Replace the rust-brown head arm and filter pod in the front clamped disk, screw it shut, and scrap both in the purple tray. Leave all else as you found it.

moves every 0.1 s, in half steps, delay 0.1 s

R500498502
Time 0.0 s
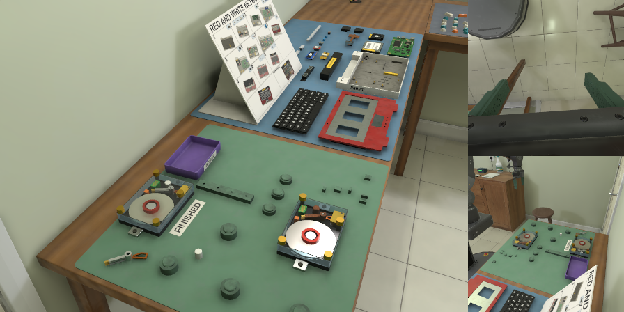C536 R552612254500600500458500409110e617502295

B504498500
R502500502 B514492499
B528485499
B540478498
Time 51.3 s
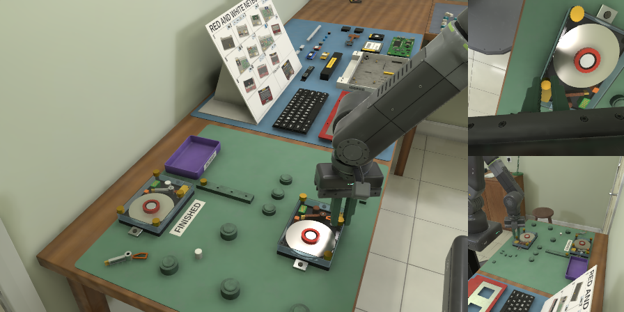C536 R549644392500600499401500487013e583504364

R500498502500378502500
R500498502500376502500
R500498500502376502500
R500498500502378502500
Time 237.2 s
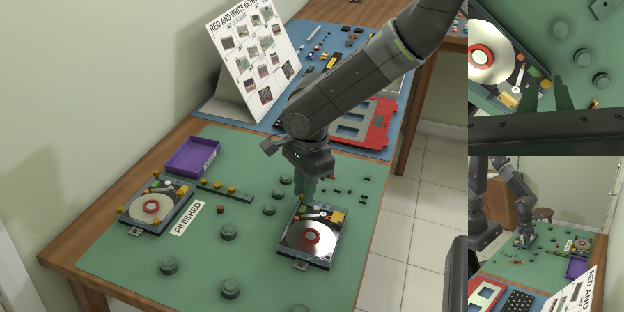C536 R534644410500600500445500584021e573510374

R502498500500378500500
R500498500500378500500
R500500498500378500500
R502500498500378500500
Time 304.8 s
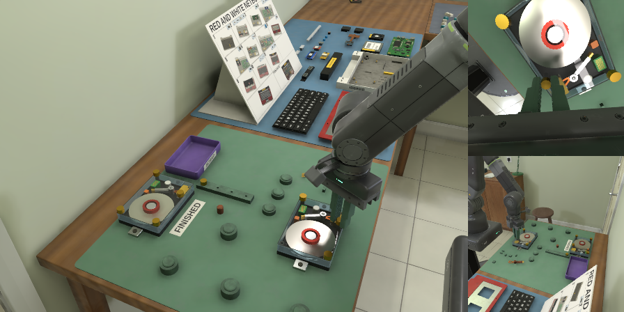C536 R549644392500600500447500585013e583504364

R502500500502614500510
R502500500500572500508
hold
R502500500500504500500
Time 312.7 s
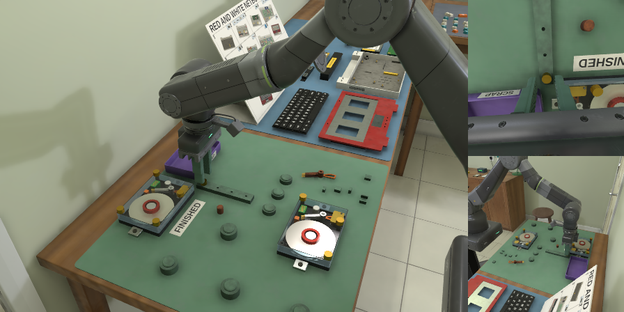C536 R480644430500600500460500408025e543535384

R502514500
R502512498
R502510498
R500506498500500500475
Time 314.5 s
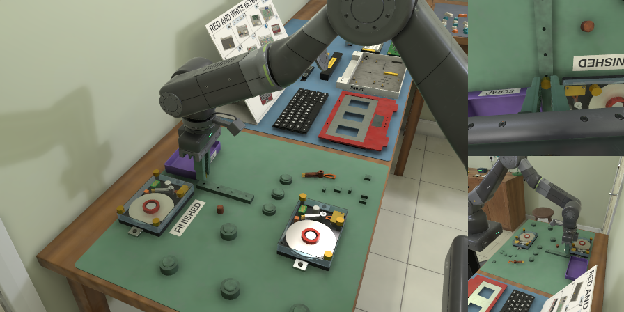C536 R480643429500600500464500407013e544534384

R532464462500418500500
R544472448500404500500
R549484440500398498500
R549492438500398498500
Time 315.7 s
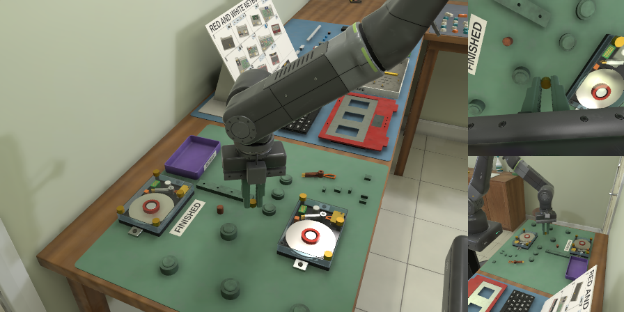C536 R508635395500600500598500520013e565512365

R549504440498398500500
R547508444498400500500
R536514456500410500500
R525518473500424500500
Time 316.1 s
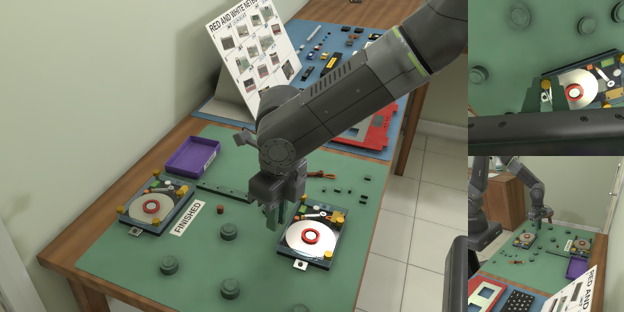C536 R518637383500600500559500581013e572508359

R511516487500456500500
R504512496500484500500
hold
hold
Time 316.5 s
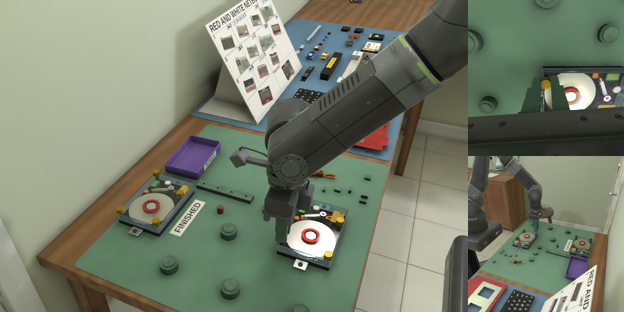C536 R520640380500600500534500594013e571508357

hold
R500504502
R500510502
R500514500
R502512500
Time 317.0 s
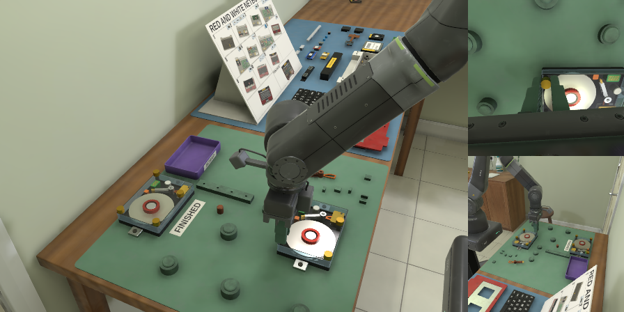C536 R520641380500600500534500594013e570509357

R502508500
R502510500
hold
hold
R502506500
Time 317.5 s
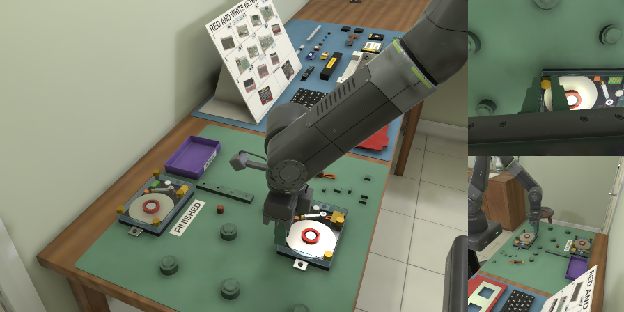C536 R520642380500600501534500594013e569509358

R502502500
R504502500
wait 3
R504504498
R504506500
R502508500
R502510500
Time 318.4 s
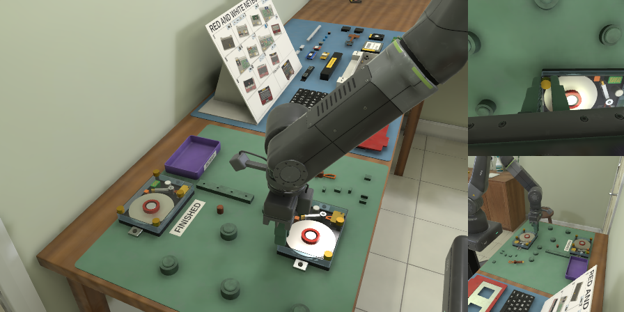C536 R520642380500600501534500594013e570509357

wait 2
R504506502
R504504502
R502502504
R500502502
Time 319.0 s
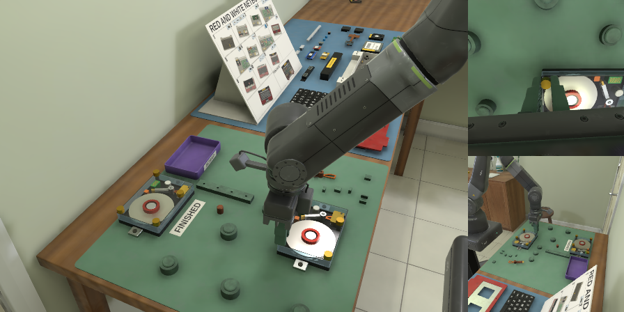C536 R520642380500600500534500594013e570509358

hold
R498502500
R498502498
hold
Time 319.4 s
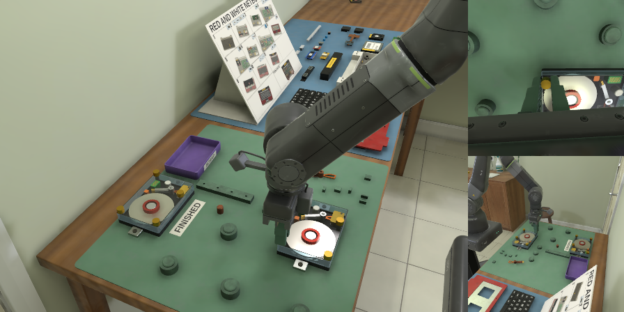C536 R520642380501600500535499594013e569509358

R498500496
R500500496
R502500498
R504500498
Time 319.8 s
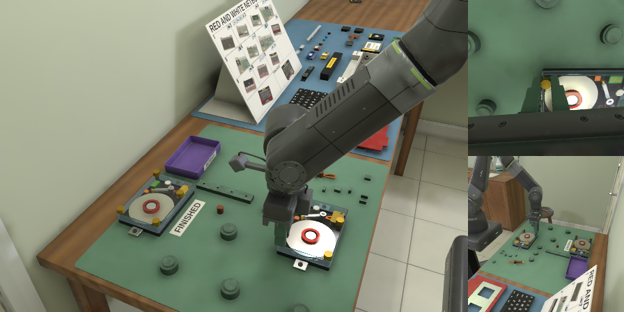C536 R520642380500600501534499594013e569509357

R504500500
R504500500
R504500502
R502500504
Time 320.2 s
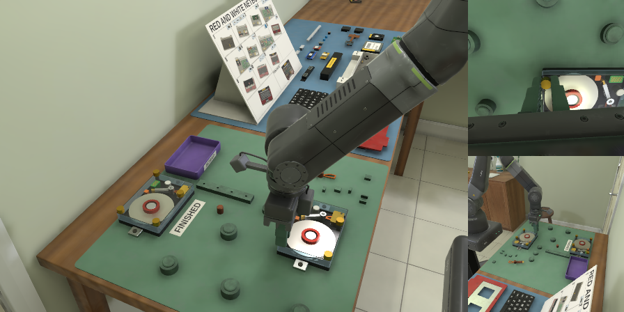C536 R520643380500600500534500594013e569509357

hold
R500498504
R500498502
R500500500
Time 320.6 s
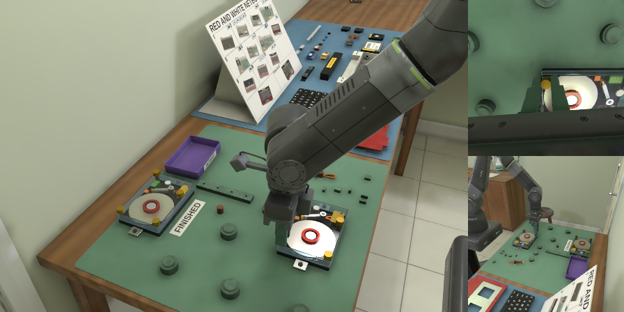C536 R520643380500600500535500594013e569509358

R500504498
R500506498
R502504500
hold
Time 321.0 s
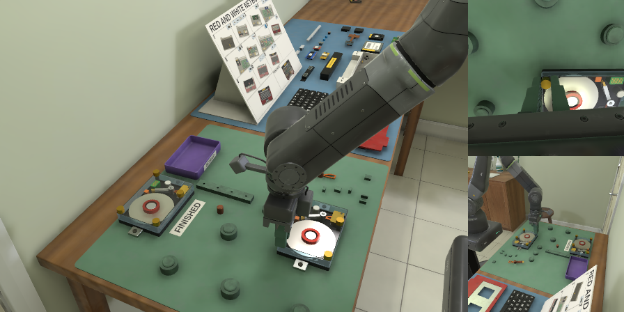C536 R520643380500600500535500594013e569509358

hold
R500500500498550502500
R500500500498600502500
R500500500500620500500
R500500500500622500500
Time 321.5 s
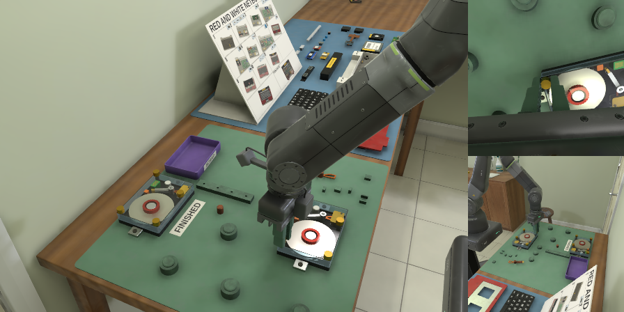C536 R520644380500600500573500568013e569510358

R500500500500622500500
R500500500500622500500
R500500500500622500500
R500500500500622500500
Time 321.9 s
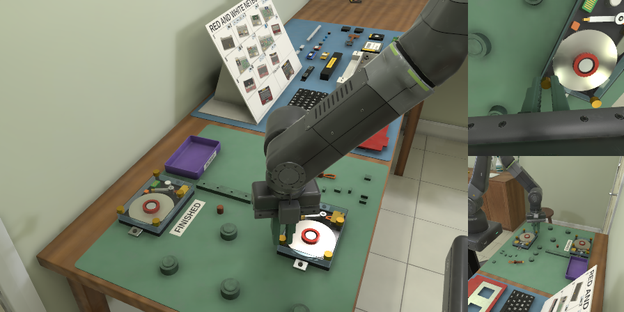C536 R520644380500600500600500497013e568510358

R502500500500622500500
R502500500500622500500
R502500500500622500500
R502500500500622500500
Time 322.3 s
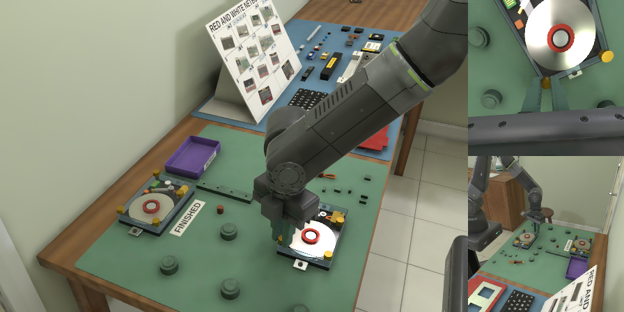C536 R520644380500600500560500420013e568510358

R502500500500622500500
R502500500500622500500
R502500500500622500500
R502500500500622500500
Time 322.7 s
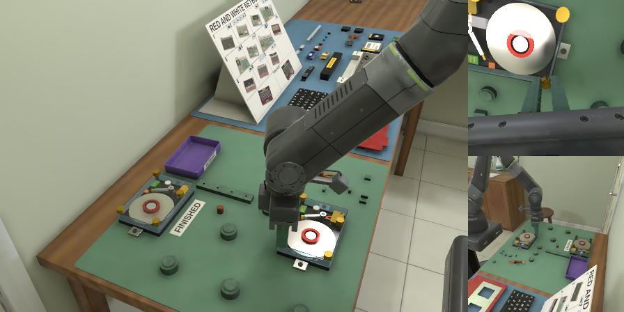C536 R520644380500600500464500407013e568510358

R502500500500622500500
R502500500500622500500
R502500500500622500500
R502500500500622500500
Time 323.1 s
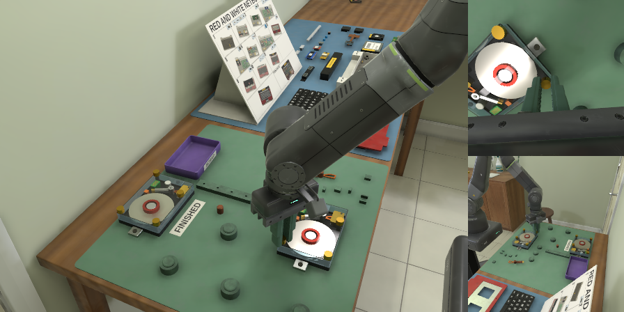C536 R520644380500600500409500459013e568510358

R502500500500622500500
R502500500500622500500
R502500500500622500500
R500500500500622500500
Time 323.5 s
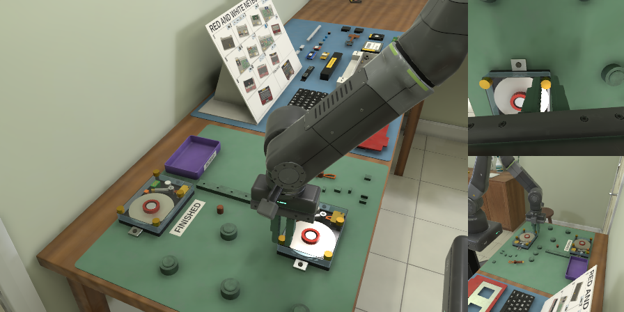C536 R520644380500600500411500546013e568510358

R500500500500622500500
R500500500500614500510
R500500500500572500508
R500500500500528500500
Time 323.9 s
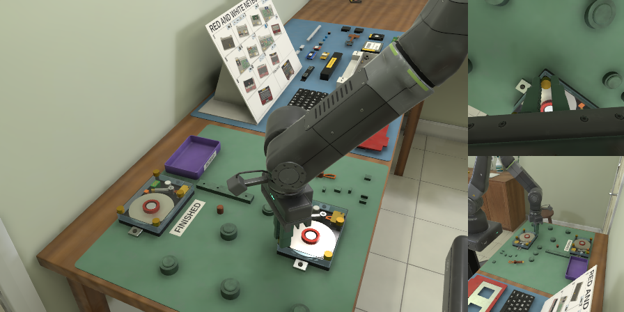C536 R520644380500600500478500598013e568510358

hold
hold
hold
R502500500500492500500
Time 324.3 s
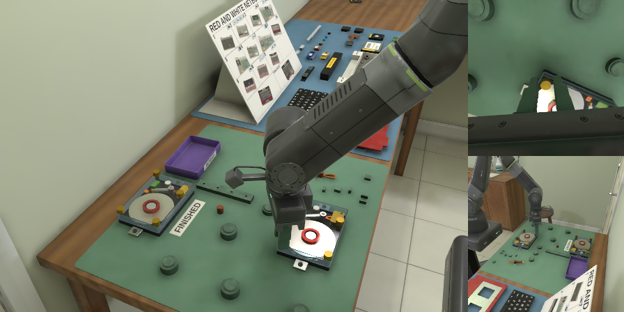C536 R519644380500600500490500600021e568510358

R502500500500450500500
R502498500500404500500
R502498500500384502500
R502498500500380502500
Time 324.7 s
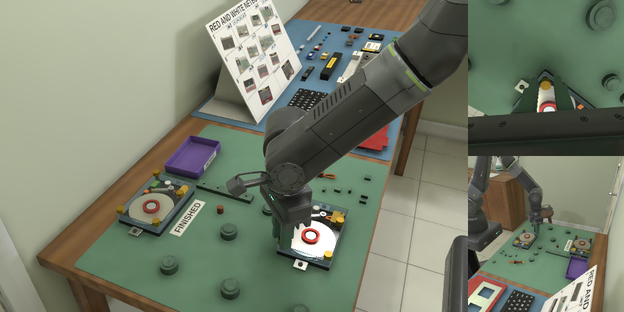C536 R520644380500600500456500590021e568510358

R502498500500378500500
R502498500500378500500
R502500500500378500500
R502500500500380500500
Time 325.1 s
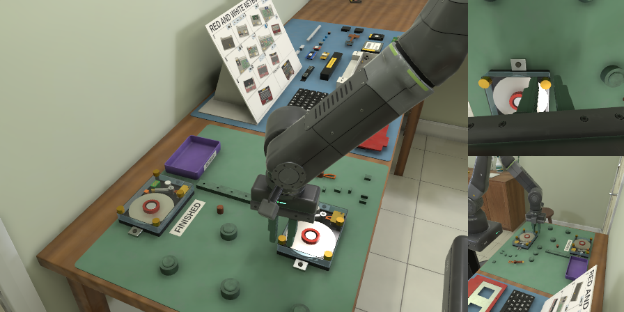C536 R520644380500600500403500523021e568510358

R502498500500380500500
R502498500500378500500
R502498500500378500500
R502500500500378500500
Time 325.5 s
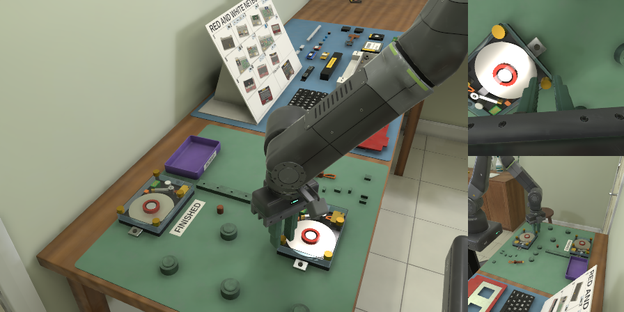C536 R520644380500600500421500439021e568510358

R502498500500378500500
R502498500500380500500
R500498500500380500500
R500500500500378500500
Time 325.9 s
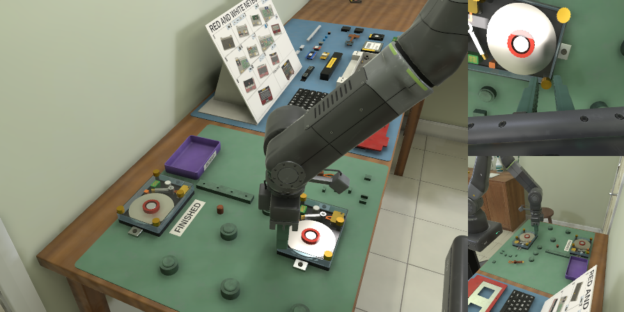C536 R520644380500600500498500400021e568510358

R502500500500378502500
R502498500500378502500
R502498500500380500500
R502498500502380500500
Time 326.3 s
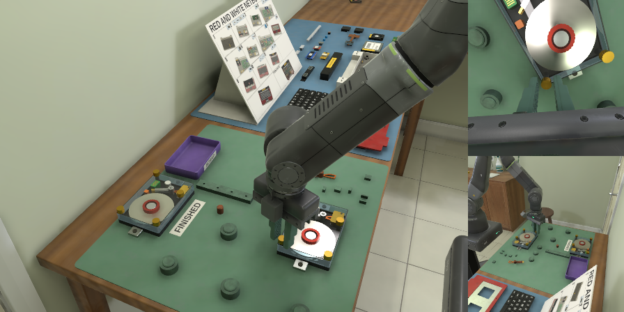C536 R520644380500600500577500436021e568510358

R502498500500378500500
R502498500500378500500
R502500500500378500500
R502500500500378500500
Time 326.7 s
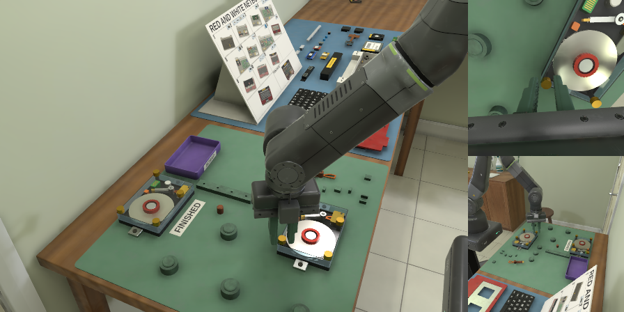C536 R520643381500600500598500519021e568510358

R502498500500380500500
R502498500500388502479
R502498500500424502500
R502498500500466500500
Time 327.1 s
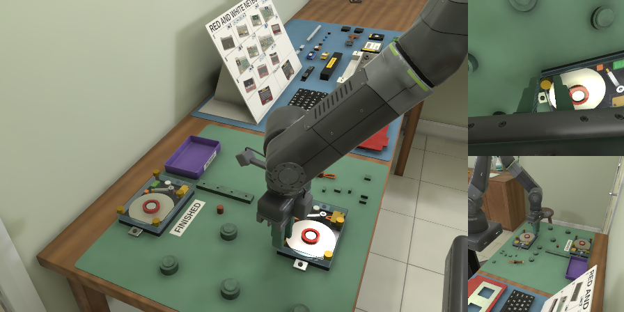C536 R520644380500600500549500587021e569509358

R500498500500490500500
hold
hold
hold
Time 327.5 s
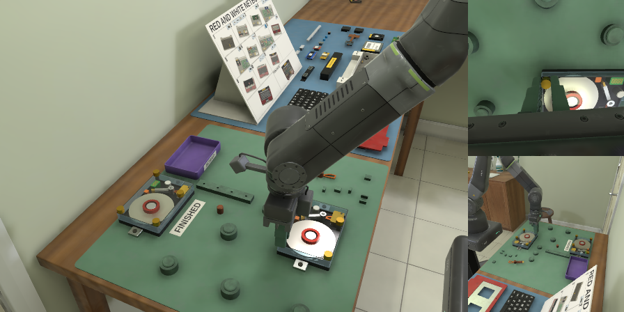C536 R520643380500600500534500594013e569509358

hold
R500500500500550500500
R500500500500600500500
R500500500500620500500
R502500500500622500500
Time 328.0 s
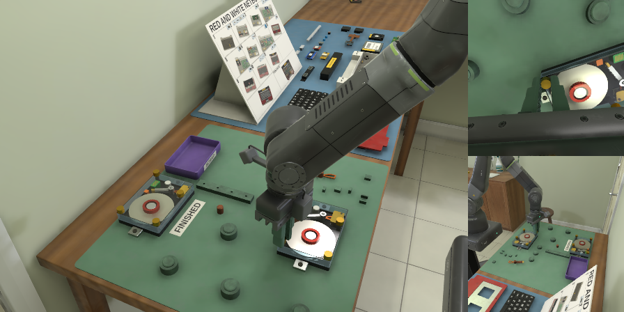C536 R520643380500600500572500569013e568510358

R502500500500624500500
R502500500500624500500
R502500500500622500500
R502500500500622500500
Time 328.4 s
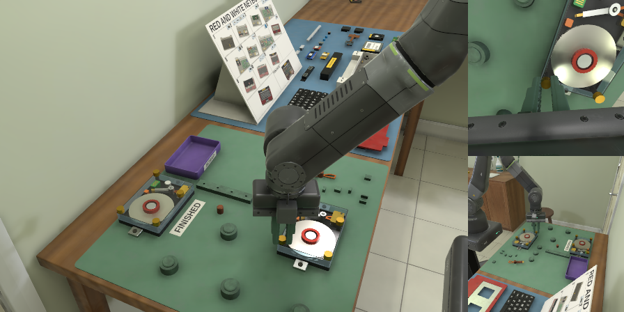C536 R520643380500600500599500486013e568510358

R502500500500622500500
R502500500500622500500
R502500500500622500500
R502500500500622500500
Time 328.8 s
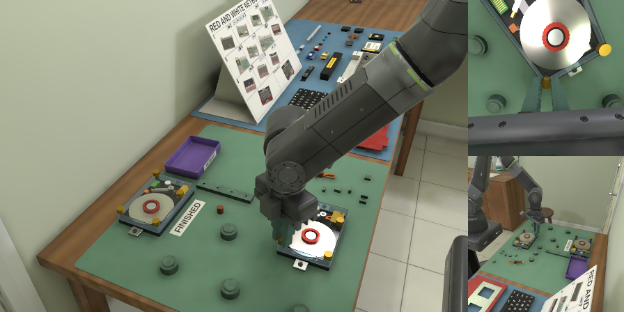C536 R520643380500600500551500414013e568510358

R502500500500622500500
R502500500500622500500
R502500500500622500500
R502500500500622500500
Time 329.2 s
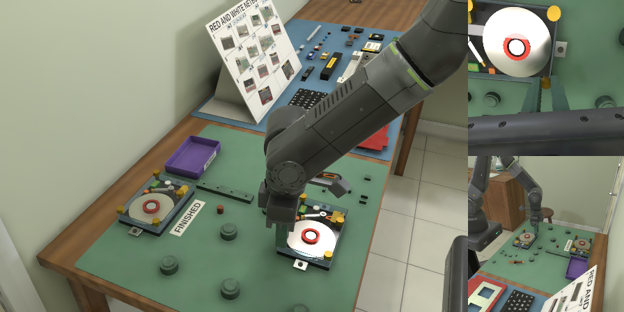C536 R520644380500600500465500406013e569509358

R502500500500622500500
R502500500500622500500
R502500500500622500500
R502500500500622500500
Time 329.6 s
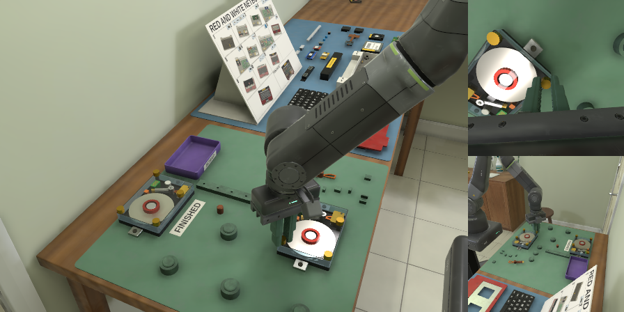C536 R520644380500600500405500469013e569509358

R502500500500622500500
R502500500500622500500
R502500500500622500500
R502500500500622500500
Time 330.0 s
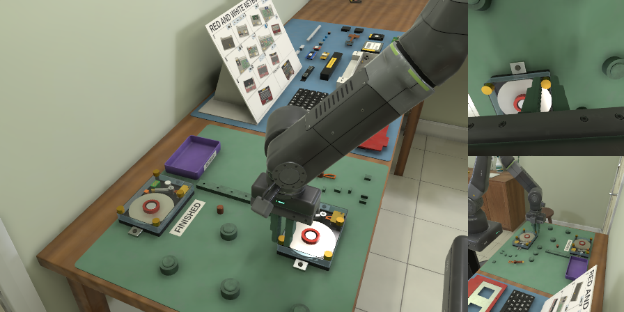C536 R520644380500600500417500555013e569509358

R500500500500622500500
R500500500500614500510
R500500500500574500508
hold
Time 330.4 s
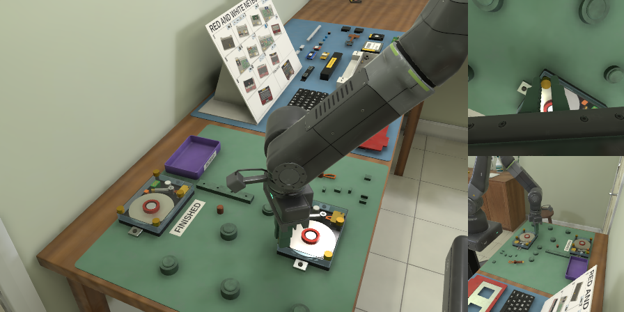C536 R520644380500600500488500599013e568510358

hold
R502500500500500500500
hold
R502498500500492500500
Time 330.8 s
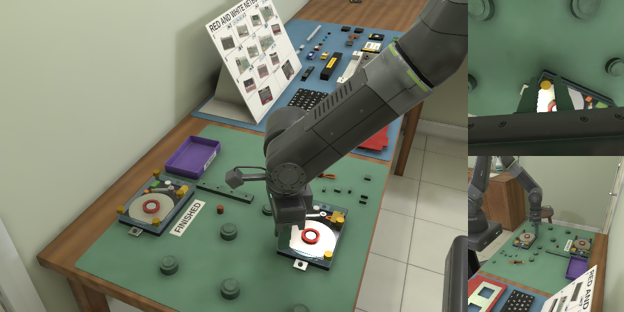C536 R520644380500600500490500600021e568510358

R502498500500450500500
R502498500500406500500
R502498500500384500500
R502500500500378500500
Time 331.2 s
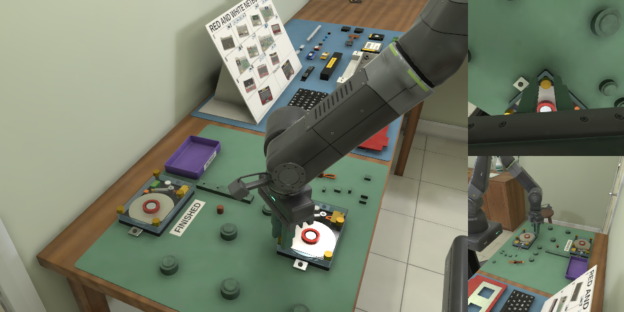C536 R520644380500600500438500579021e568510358

R502500500500378500500
R502500500500378500500
R502498500500378500500
R502498500500380500500
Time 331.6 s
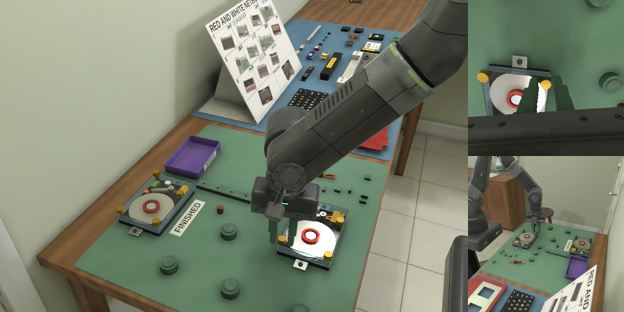C536 R520644380500600500401500512021e568510358

R502498500500380500500
R500500500500378500500
R500500500500378500500
R502498500500380500500
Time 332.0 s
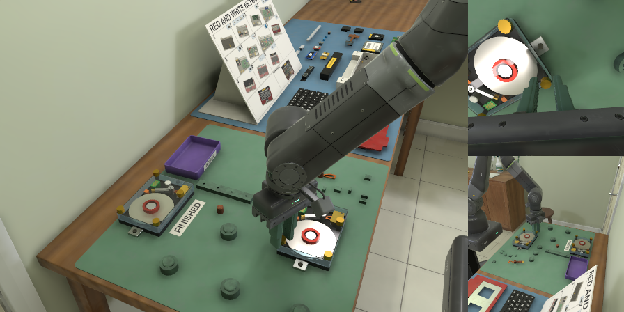C536 R519644380500600500428500430021e568510358

R502498500500380500500
R502498500500378500500
R502500500500378500500
R502500500500378500500
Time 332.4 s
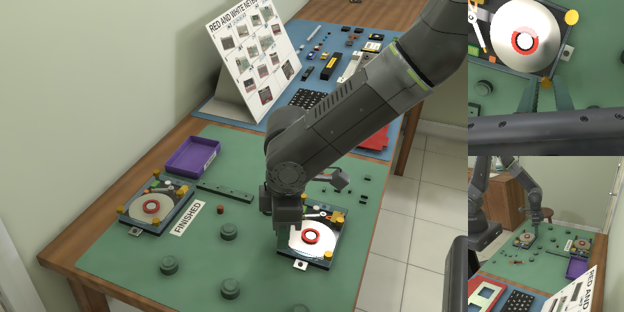C536 R520644380500600500509500400021e568510358

R502498500502378500500
R502498500502380500500
R502498500500380500500
R502500500500378500500
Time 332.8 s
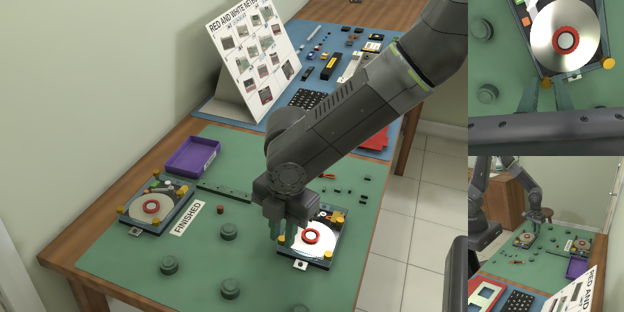C536 R520644380500600500589500454021e568510358

R502500500500378500500
R502500500500378500500
R500498500500380500500
R502498500500380500500
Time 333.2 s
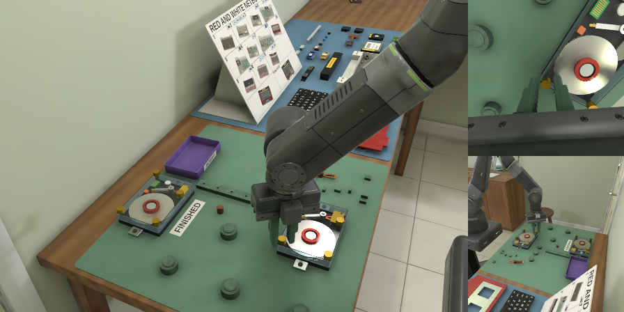C536 R520644380500600500595500530021e568510358

R502498500500378500500
R502498500500386500479
R502500500500424500500
R502500500500466500500
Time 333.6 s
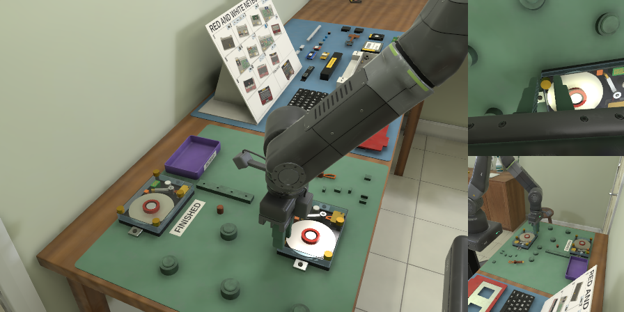C536 R520644380500600500542500591021e568510358

hold
hold
hold
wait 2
R502498500500550502500
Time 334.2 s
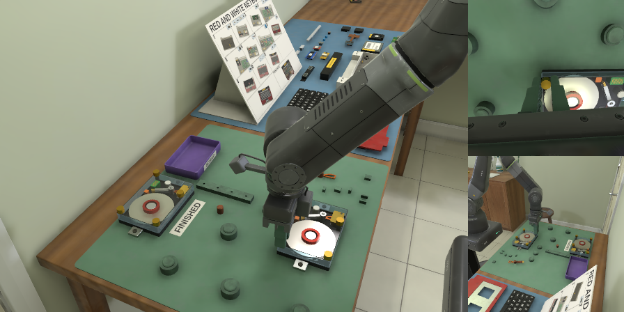C536 R520644380500600500535499594013e568510358

R502498500500598502500
R502498500498620500500
R502498500498622500500
R502498500500622500500
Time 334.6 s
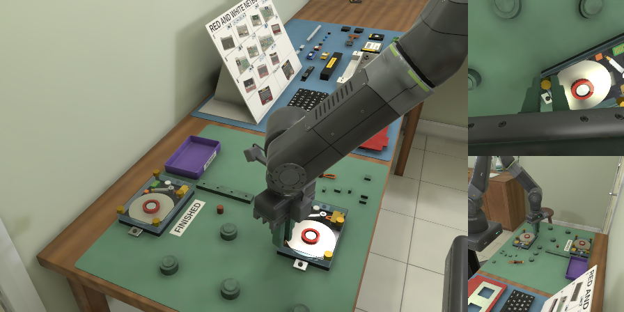C536 R520644380500600500580500560013e568510358

R502498500500622500500
R502498500500622500500
R502498500500622500500
R502498500500622500500
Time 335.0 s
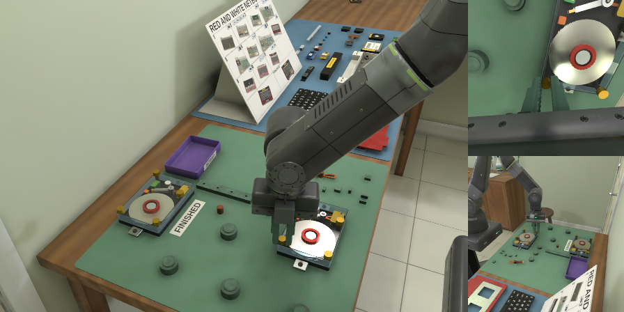C536 R520644380500600500597500475013e568510358

R500498500500622500500
R500498500500622500500
R500498500500622500500
R500498500500622500500
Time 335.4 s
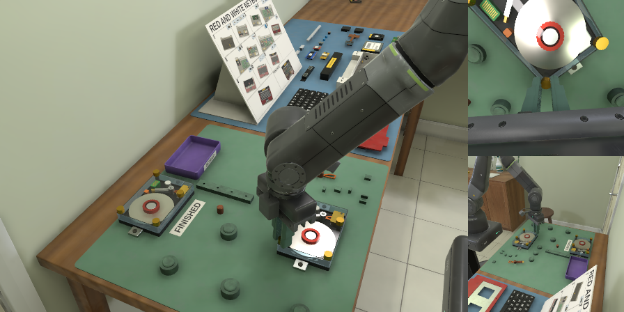C536 R520644380500600500541500409013e568510358

R500498500500622500500
R500498500500622500500
R500498500500622500500
R500498500500622500500
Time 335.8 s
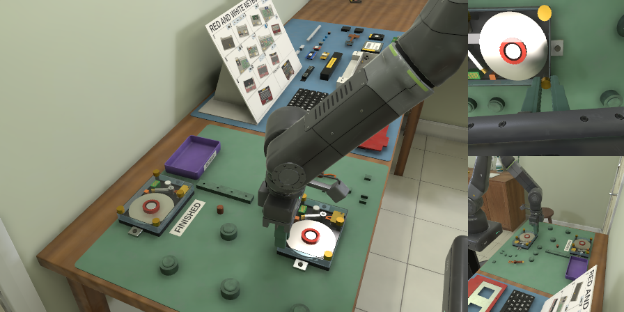C536 R520644380500600500454500411013e568510358

R502498500500622500500
R502498500500622500500
R502498500500622500500
R502498500500622500500
